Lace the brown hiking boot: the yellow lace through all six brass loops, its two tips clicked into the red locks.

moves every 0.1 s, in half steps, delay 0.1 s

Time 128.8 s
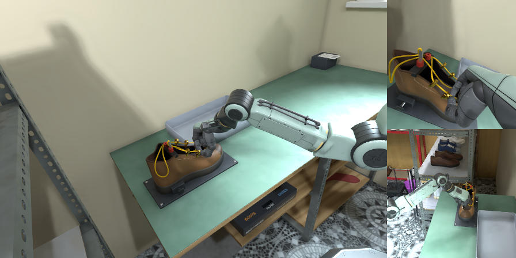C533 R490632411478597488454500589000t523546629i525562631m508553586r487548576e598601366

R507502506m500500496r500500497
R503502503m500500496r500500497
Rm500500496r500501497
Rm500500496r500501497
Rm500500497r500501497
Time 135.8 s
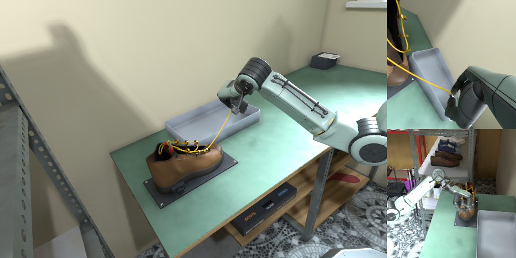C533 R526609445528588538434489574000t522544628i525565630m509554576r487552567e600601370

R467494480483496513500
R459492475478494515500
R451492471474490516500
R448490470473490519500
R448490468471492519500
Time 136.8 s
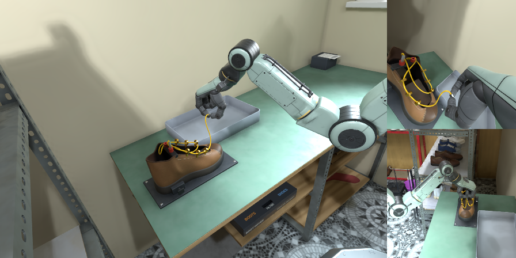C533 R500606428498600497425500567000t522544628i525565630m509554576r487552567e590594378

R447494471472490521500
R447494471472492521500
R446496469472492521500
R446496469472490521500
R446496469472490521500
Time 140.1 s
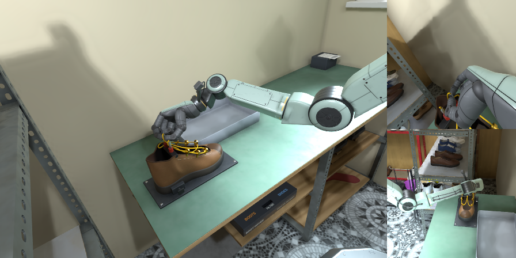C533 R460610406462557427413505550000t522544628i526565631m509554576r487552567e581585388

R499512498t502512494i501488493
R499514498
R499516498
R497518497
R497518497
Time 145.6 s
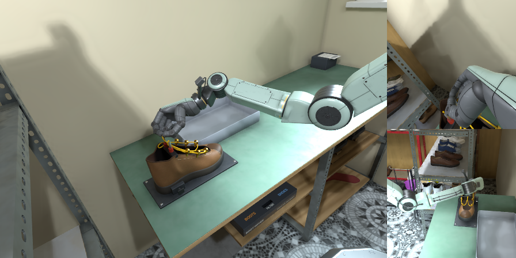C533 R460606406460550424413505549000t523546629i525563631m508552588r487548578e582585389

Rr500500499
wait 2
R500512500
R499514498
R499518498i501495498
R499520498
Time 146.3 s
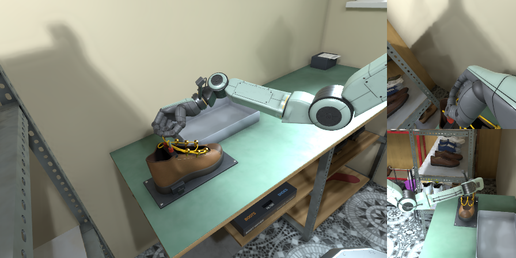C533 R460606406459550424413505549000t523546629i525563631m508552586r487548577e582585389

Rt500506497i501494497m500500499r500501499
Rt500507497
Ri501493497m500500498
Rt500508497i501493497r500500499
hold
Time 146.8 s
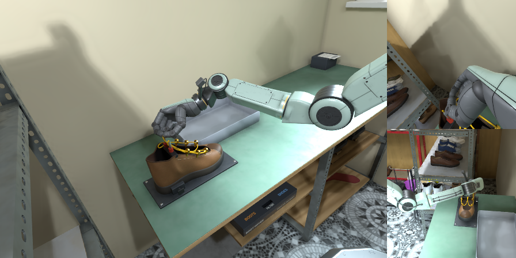C533 R460606406459550424413505549000t523546629i525563631m508553584r487549576e582585389

Rt500509496i501492496r500500499
Rt501510496i502491496m500500499r500500499
Rt501510495i502491495r500500499
Rt501511495i502490495m500500499r500500499
R499518496i501490494m500500499r500500499
R499522496t500509496i500492496
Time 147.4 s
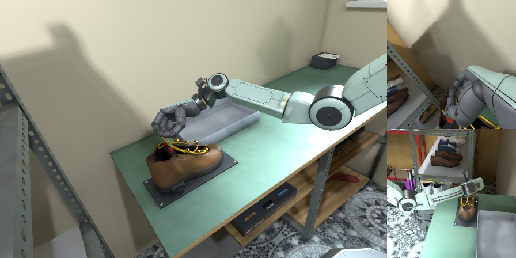C533 R460606406459550424413505549000t524546629i527562630m508553583r487549574e582585389

R499524496t499505498i499495498
R499526496m500500501r500500501
Ri500495498m500500502
R500526496t500507497i500494497
hold
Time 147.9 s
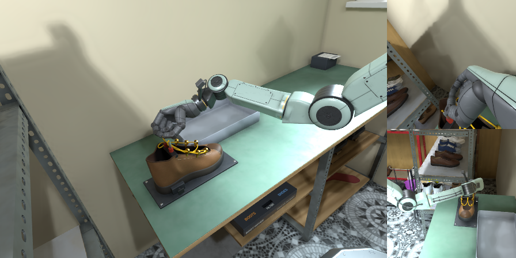C533 R459607406459550424413504549000t524546628i526563631m508553584r487549574e581584389

hold
Rt500509497i501493497m500500499
Ri501492496
hold
Rt500510496i502491496r500500499
hold
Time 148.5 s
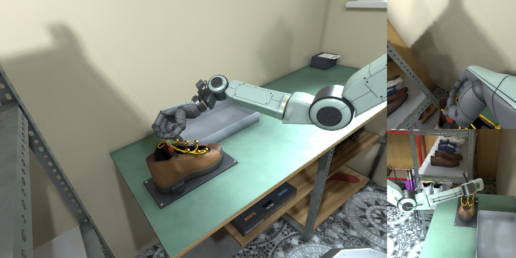C533 R459608406459550424413504549000t523546628i525563630m508553583r487549574e582585389

R499514498t500512495i502490495m500500499
R499506498
R499500498500500500500t500512494i501489493m500500499r500500499
R497492499t500513494m500500499
R500490500t500513493i501488492r500501499
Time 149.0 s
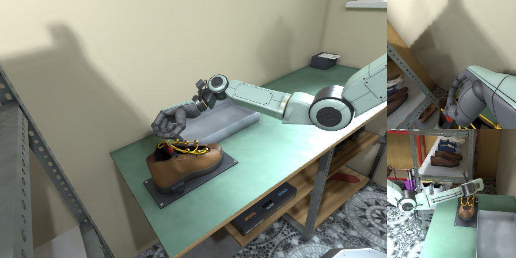C533 R460607406459550424413505550000t524546629i526563631m508553582r487549573e582585389

Rt501514493i503487492m500500499
Rt501514492
Rt500511494i501489493
Rt501508495i502492495
Rt500505497i500494497
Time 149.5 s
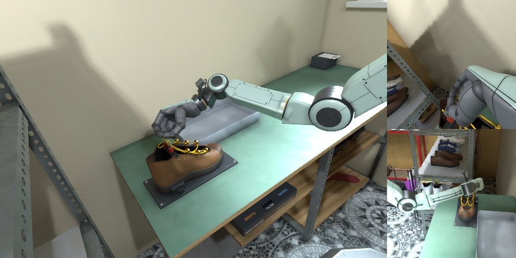C533 R460607406459550424413505549000t523547629i527563631m508552581r487550572e582585389

Rt500505498m500500501
hold
Rt502507497i500495497
Ri500494496m500500499
R500502500
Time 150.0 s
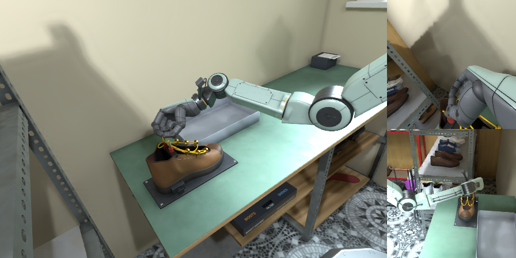C533 R460606406459550424413505549000t521547629i526562631m508552582r487550572e582585389

R499504498t502503498i500499498m500500501r500499502
Rt502495499i499508499m500499504r500498505
R500502500t502490501i499513500m500498505r500499506
Rt501490501i498513501m500499505r500499505
Rm500500503r500500503
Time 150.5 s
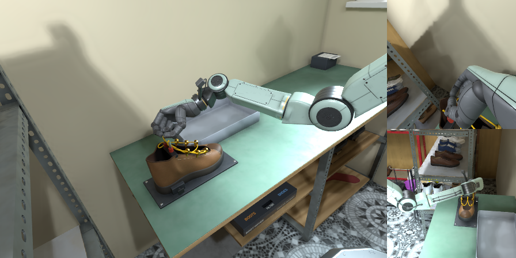C533 R460606405459551424413505549000t522543628i525569630m508551585r487548577e582585389

Rt500498500m500501502
Ri500500499m500501502
Rm500501502
Ri500499500
R501498502
R503496509
R509492518
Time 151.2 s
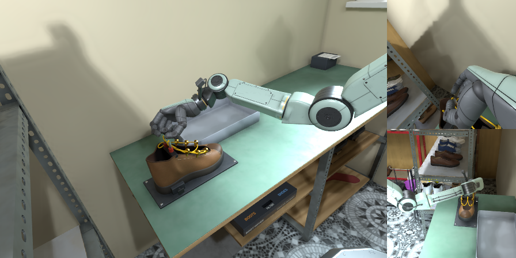C533 R460606406459550424413505549008t522537629i523576631m508552590r487548580e582585389

R513486525504500499500
R517480528509502497500
R516470526516504492500
R515464522521506488500
R513458523527506486500
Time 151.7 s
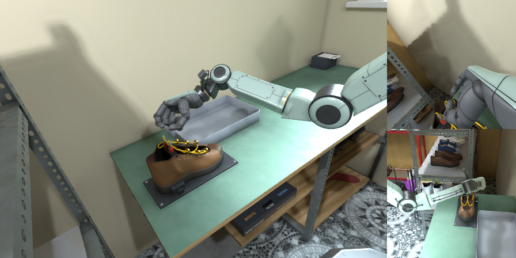C533 R463602412460557428414504551008t522537629i523576631m508552590r487548580e583585391

R513458525529506485500
R513462523525506487500
R511470517519506489500
R506478511514502493500
R502488506509500497500
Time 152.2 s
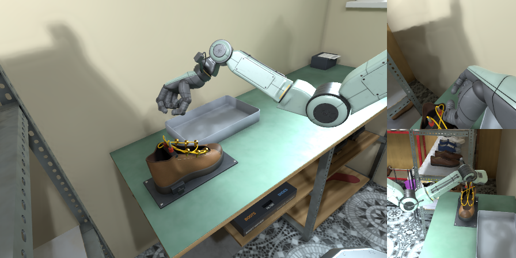C533 R467592420464576446418502558008t522537629i523576631m508552590r487548580e581583391

R501496502
hold
hold
hold
hold
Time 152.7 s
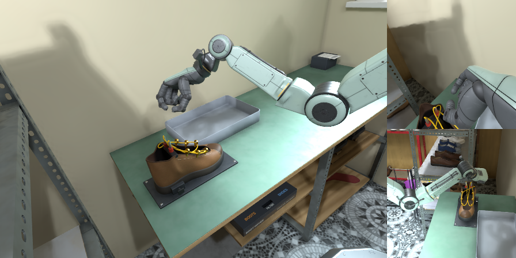C533 R467591420465579450418501558008t522537629i523576631m508552590r487548580e580582391

hold
hold
hold
hold
hold
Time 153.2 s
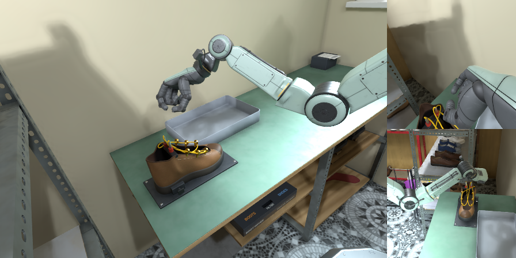C533 R467591420465579450418501558008t522537629i523576631m508552590r487548580e580582391

done
